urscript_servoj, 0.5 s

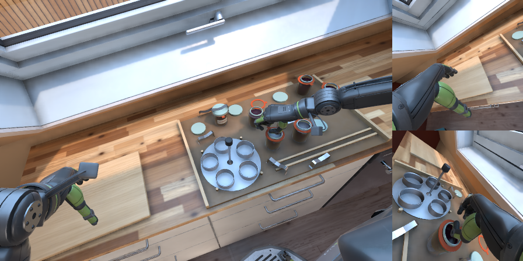R joints -38 113 22 121 96 -12 1, 460 -231 100, 23 19 -96, 72 63 30, 9, tips 17 30 106, 18 63 108, 7 44 69, -9 41 63, -21 39 57. L joints 106 66 -67 104 83 -96 35, 463 337 306, 0 0 -100, -100 0 0, 96, tips 15 12 123, 21 -106 124, 4 -106 125, -13 -107 122, -28 -104 102. Torso joints 434. Base. Camera 149 156 720, 60 -23 -77, -53 -84 -16
servoj([-0.6563, 1.9733, 0.3866, 2.1132, 1.6745, -0.2020, 0.0216]) # right
rq_move(232) # right
set_thumb([0.017, 0.030, 0.106]) # right
set_index([0.018, 0.063, 0.108]) # right
set_middle([0.007, 0.044, 0.069]) # right
set_ring([-0.009, 0.041, 0.063]) # right
set_little([-0.021, 0.039, 0.057]) # right
servoj([1.8559, 1.1592, -1.1611, 1.8072, 1.4518, -1.6798, 0.6126]) # left
rq_move(0) # left
set_thumb([0.015, 0.012, 0.123]) # left
set_index([0.021, -0.106, 0.124]) # left
set_middle([0.004, -0.106, 0.125]) # left
set_ring([-0.013, -0.107, 0.122]) # left
set_little([-0.028, -0.104, 0.102]) # left
set_torso([0.434])
set_base([0.000, 0.000, 0.0000])

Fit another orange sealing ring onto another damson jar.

servoj([-0.5925, 1.9339, 0.4248, 2.1220, 1.7614, -0.3011, -0.0371]) # right
rq_move(218) # right
set_thumb([0.018, 0.026, 0.106]) # right
set_middle([0.006, 0.044, 0.074]) # right
set_ring([-0.009, 0.041, 0.065]) # right
set_little([-0.021, 0.039, 0.059]) # right
servoj([1.8567, 1.1605, -1.1605, 1.8083, 1.4527, -1.6805, 0.6127]) # left
set_base([0.000, 0.000, -0.0001])
